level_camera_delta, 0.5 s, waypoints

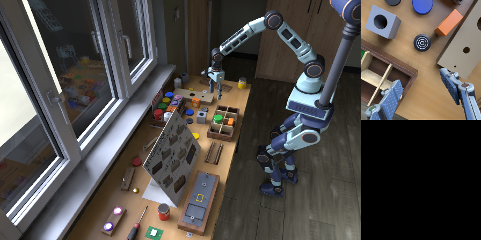R 195 1077 1479, 1 100 0, -45 0 89, 77. Base. Camera 1214, -2 66 75, 100 3 0

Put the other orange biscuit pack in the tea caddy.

R500500500500500500500 B581472621
